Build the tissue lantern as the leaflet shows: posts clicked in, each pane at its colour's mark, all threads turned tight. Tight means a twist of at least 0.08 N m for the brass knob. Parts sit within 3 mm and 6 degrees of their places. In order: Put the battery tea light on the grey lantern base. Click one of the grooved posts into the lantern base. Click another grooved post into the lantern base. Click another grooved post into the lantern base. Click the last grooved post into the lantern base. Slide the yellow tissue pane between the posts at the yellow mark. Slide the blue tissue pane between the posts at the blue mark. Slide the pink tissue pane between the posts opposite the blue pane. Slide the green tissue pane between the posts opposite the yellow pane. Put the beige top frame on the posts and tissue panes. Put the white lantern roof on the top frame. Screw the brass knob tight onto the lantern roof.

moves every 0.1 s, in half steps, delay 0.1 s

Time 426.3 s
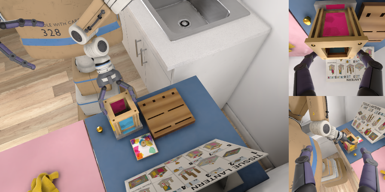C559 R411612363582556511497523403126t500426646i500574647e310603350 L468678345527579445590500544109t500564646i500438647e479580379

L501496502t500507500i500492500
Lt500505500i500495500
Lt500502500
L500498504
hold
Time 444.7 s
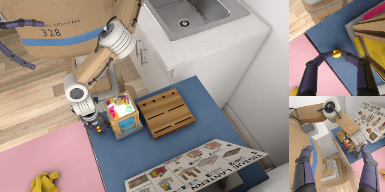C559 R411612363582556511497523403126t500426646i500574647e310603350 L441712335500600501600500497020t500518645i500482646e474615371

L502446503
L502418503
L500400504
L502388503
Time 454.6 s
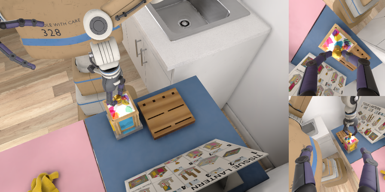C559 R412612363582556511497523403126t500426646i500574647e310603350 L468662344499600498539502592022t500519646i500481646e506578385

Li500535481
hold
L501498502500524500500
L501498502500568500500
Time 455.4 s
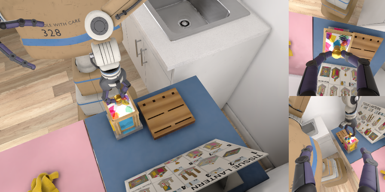C559 R412612363582556511497523403126t500426646i500574647e310603350 L469662345498600500586502551020t500518645i500482646e504575386

L501500502500608500500e479484504
L502500503499608498500
L502500503499608498500
L501500502500608500500
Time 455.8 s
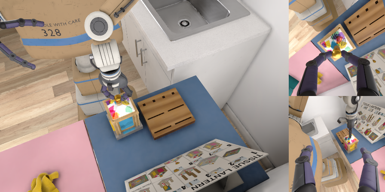C559 R412612363582556511497523403126t500426646i500574647e310603350 L469662344498600501596502473020t500518645i500482646e501571388

L501500502500608500500e486496500
L502500503499608498500e492502495
L502500503499608498500
L501500502500608500500e495502496
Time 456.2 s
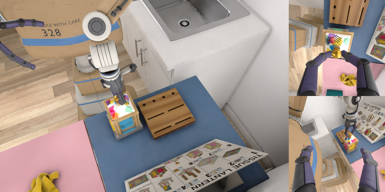C559 R411612363582556511497523403126t500426646i500574647e310603350 L469662344500600502546502411020t500518645i500482646e498570388

L502500503500610500500e497506495
L502500503500608500500
L502500503499610498500e494500499
L502500503499606498500
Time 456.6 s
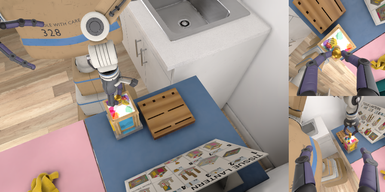C559 R412612363582556511497523403126t500426646i500574647e310603350 L469662344501600502467502406020t500518645i500482646e497569388

L502500503500608500500e503504498
L502500503500610500500
L502500503500608500500e504502500
L502500503500608500500
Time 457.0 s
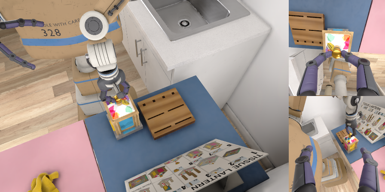C559 R411612363582556511497523403126t500426646i500574647e310603350 L468662344502600500409502459020t500518645i500482646e497569389

L502500503500610500500e506504498
L502500503500608500500
L502500503500608500500
L502500503498610501500
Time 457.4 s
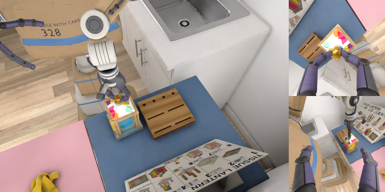C559 R412612363582556511497523403126t500426646i500574647e310603350 L468662344502600499407502537020t500518645i500482646e497569389

L502498503500582500500t500487495i500519492
L501498502500538500500t500501500i500501500
L501498502t500502500i500498500
Lt500504500i500496500
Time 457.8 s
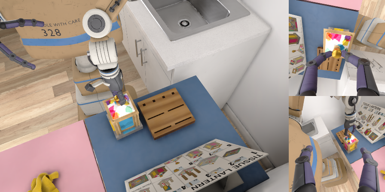C559 R412612363582556511497523403126t500426646i500574647e310603350 L468662344501600498443502582021t500519645i500481646e496566391

L502498503500500500500t500503500i500496500
hold
Lt500502500i500498500
Lt500502500i500498500
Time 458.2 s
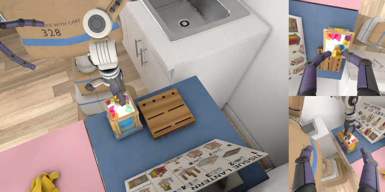C559 R412612363582556511497523403126t500426646i500574647e310603350 L468662344501600498444502583030t500523646i500477646e496566391

hold
hold
L501496502498476501500t500501500
L501496502498432501500
L501498502500404500500
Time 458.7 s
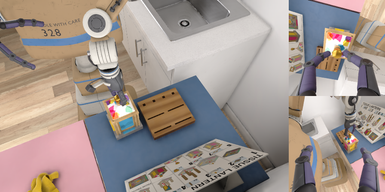C559 R411612363582556511497523403126t500426646i500574647e310603350 L468662344500600497433502574033t500525646i500475646e497566391

L501498502500392500500
L500498504500390500500
L502498503500392500500
L502498503500390500500
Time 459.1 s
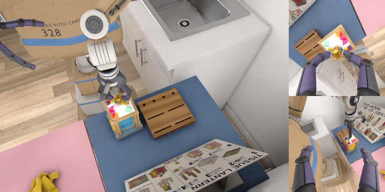C559 R412612363582556511497523403126t500426646i500574647e310603350 L468662344502600499400502503034t500525646i500475646e499570388

L501498502498392501500
L501498502498390501500
L502498503500392500500e505516490
L500498504501390502500
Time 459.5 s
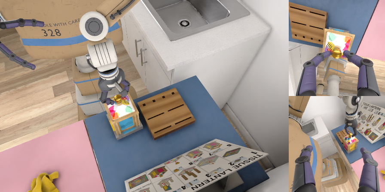C559 R412612363582556511497523403126t500426646i500574647e310603350 L469662344502600500429501430034t500525646i500475646e501574386

L500498504500390500500
L502498503500390500500e501510494
L502498503500392500500
L502498503500390500500e500500500
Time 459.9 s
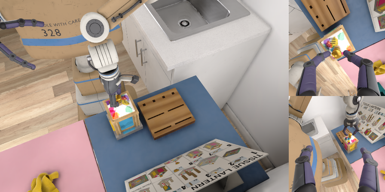C559 R412612363582556511497523403126t500426646i500574647e310603350 L469662344501600502502501400034t500525646i500475646e502577384

L502498503500390500500
L502496503498394501500e504504500
L501498502498390501500e504502500
L500498504501390502500e503502501
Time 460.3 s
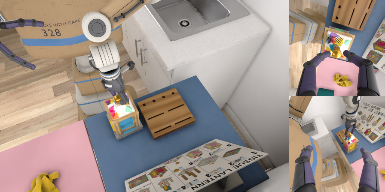C559 R412612363582556511497523403126t500426646i500574647e310603350 L469662344499600501575501434034t500525646i500475646e504577384

L500498504501392502500e503502501
L500498504500392500500e503502501
L500498504500392500500e502502499
L500498504500392500500
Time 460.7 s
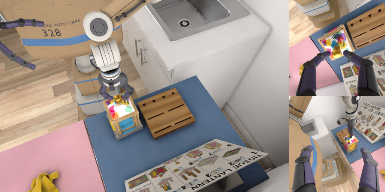C559 R412612363582556511497523403126t500426646i500574647e310603350 L469662345498600500600502509034t500525646i500475646e505577385

L501498502498392501500e502502499
L501498502498392501500t500496500i500504500
L500498504501392502500e498498501
L500498504501416502500i500504500
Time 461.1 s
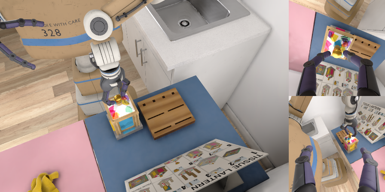C559 R412612363582556511497523403126t500426646i500574647e310603350 L468662344498600499562502579030t500524646i500477646e506578385

L502496503500458500500t500496500i500504500
L502498503t500496500i500504500
Li500501500
Lt500496499i500507498
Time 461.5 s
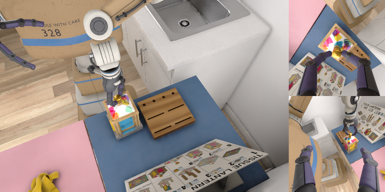C559 R412612363582556511497523403126t500426646i500574647e310603350 L469662345499600498537502593024t500520646i500480647e506578385

Lt500487494i500522491
Lt500478490i500534483
L499500503t500476489i500535481
Lt500476489i500535481
hold
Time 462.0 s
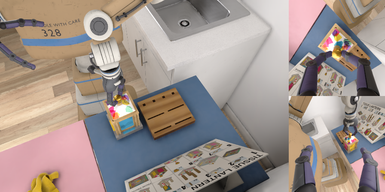C559 R412612363582556511497523403126t500426646i500574647e310603350 L469662345499600499537502593020t500518645i500482646e506578385

hold
L501498502500544500500
L501500502500590500500e492486505
L501500502498608501500
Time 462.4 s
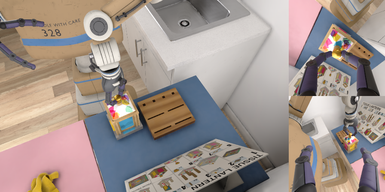C559 R412612363582556511497523403126t500426646i500574647e310603350 L468662344498600499557502582020t500518645i500482646e505578385

L502500503498610501500
L502500503500608500500
L501500502499608498500e479484504
L501502502499608498500
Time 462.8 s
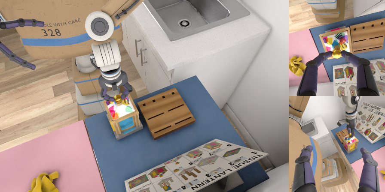C559 R412612363582556511497523403126t500426646i500574647e310603350 L468662344498600500599502514020t500518645i500482646e503574387

L502502503500608500500
L501500502500610500500
L501500502500610500500
L502500503499610498500e489500498
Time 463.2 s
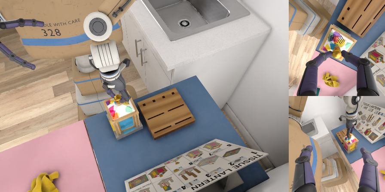C559 R412612363582556511497523403126t500426646i500574647e310603350 L468662344499600502579502439020t500518645i500482646e500571388

L502500503499610498500
L501502502500608500500e495504496
L501502502500608500500
L502500503500608500500e495502496
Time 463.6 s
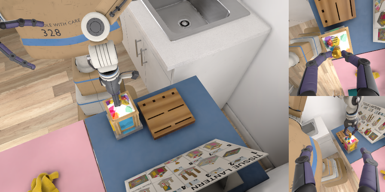C559 R411612363582556511497523403126t500426646i500574647e310603350 L468662344500600502509502400020t500518645i500482646e498570388

L502500503499610498500
L501502502500608500500e498504497
L501500502500610500500e504508495
L502500503500608500500
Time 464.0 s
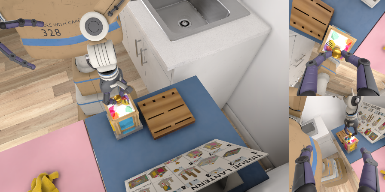C559 R411612363582556511497523403126t500426646i500574647e310603350 L468662344502600501433502425020t500518645i500482646e497569388

L502502503499608498500e500500500
L501500502499608498500
L502500503500608500500e506504498
L502500503500610500500
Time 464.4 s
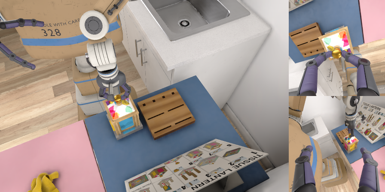C559 R411612363582556511497523403126t500426646i500574647e310603350 L468662344502600499400502498020t500518645i500482646e497569389

L502502503500608500500e506504498
L502500503500610500500
L502500503500604500500t500482492i500527487
L502500503500566500500t500494498i500510497
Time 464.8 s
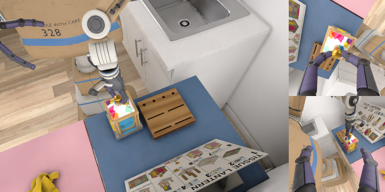C559 R412612363582556511497523403126t500426646i500574647e310603350 L468662344501600498429502570020t500518645i500482646e498568389

L501500502500524500500t500501500i500499500
Lt500503500i500497500
Lt500504500i500496500
hold
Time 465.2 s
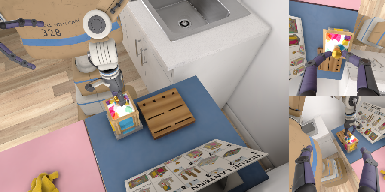C559 R412612363582556511497523403126t500426646i500574647e310603350 L468663344500600498444502583025t500521645i500479646e497567390

hold
Lt500501500i500498500
Lt500502500
L502496503t500502501
L502496503500492500500
L502496503500454500500i500499501
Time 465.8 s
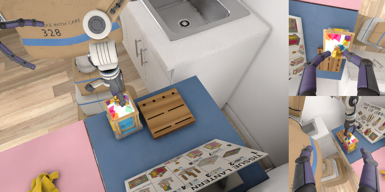C559 R412612363582556511497523403126t500426646i500574647e310603350 L468663344500600498444502583032t500524645i500476646e497567390

L501496502498414501500
L499498503498394501500
L500498504500392500500
L501498502500392500500
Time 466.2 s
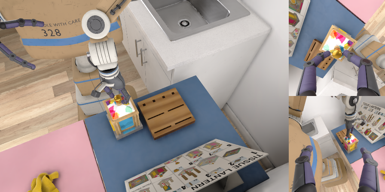C559 R412612363582556511497523403126t500426646i500574647e310603350 L468662344501600498409502542034t500525646i500475647e499570389

L501498502500390500500
L502498503500392500500
L502498503500390500500
L502498503500392500500
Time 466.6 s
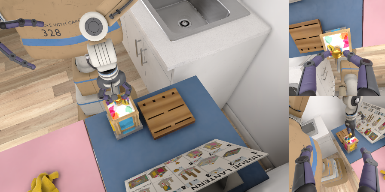C559 R411612363582556511497523403126t500426646i500574647e310603350 L468662344502600500407502463034t500525646i500475647e501574386

L502498503498390501500
L502498503498392501500e501508494
L502498503501388502500
L500498504501392502500e498502497
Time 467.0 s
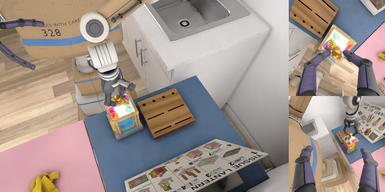C559 R412612363582556511497523403126t500426646i500574647e310603350 L469662344501600501464501407034t500525646i500475647e502577384

L500498504500390500500
L502498503500392500500e500500500
L502498503500390500500
L502498503500390500500e503506498
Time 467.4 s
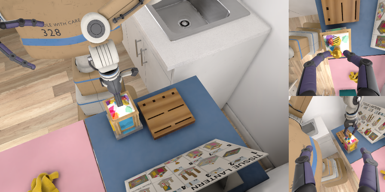C559 R412612363582556511497523403126t500426646i500574647e309603350 L469662344500600502543502410034t500525646i500475647e503577384

L501498502500390500500e503502501
L500498504500392500500e503502501
L500498504498390501500e504500502
L500498504498392501500
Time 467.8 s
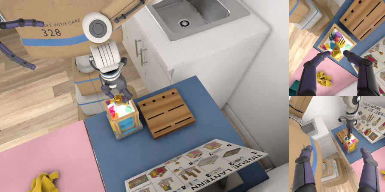C559 R412612363582556511497523403126t500426646i500574647e310603350 L468662344499600501598501481034t500525646i500475647e505578385

L500498504501392502500e502500499
L502498503501390502500
L501496502500390500500t500495500i500506500e500500500
L499498503500392500500e500502500
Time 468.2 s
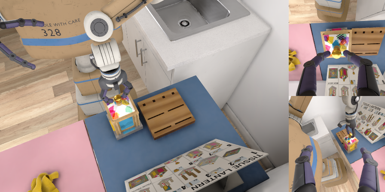C559 R412612363582556511497523403126t500426646i500574647e310603350 L469662344498600500587502550034t500525646i500475647e506578384

L499498503498396501500t500494500i500506500e497496502
L500498504498436501500t500495500i500506500
Lt500498499i500503499
Lt500490496i500516494
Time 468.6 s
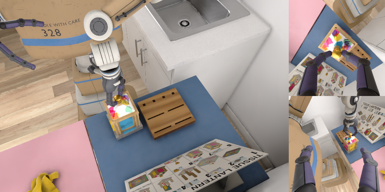C559 R412612363582556511497523403126t500426646i500574647e310603350 L468662344499600498536502593024t500520647i500480647e505577385

Lt500481491i500530485
Lt500474487i500537479
L501498502500508500500t500475488i500536480
L501498502500544500500t500475488
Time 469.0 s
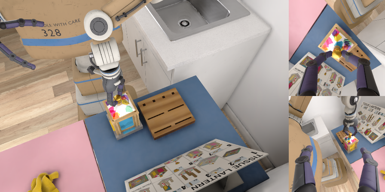C559 R412612363582556511497523403126t500426646i500574647e310603350 L468662344499600498535502594020t500518645i500482646e506578385

L502498503500586500500e489486505
L502498503500606500500
L502498503500610500500
L501498502500612500500e482484505
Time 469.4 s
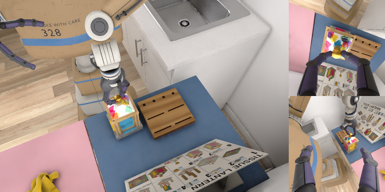C559 R412612363582556511497523403126t500426646i500574647e310603350 L468663345498600499577502563020t500518645i500482646e504575386

L501498502499610498500
L501498502499608498500
L501500502500610500500
L501498502500608500500
